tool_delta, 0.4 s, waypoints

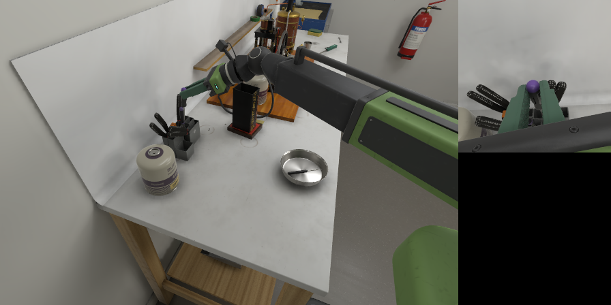R -133 387 704, -87 47 16, 19 1 98, 17. Camera 595, 1 68 74, 100 -1 0

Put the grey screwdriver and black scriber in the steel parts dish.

R537500480500499500483
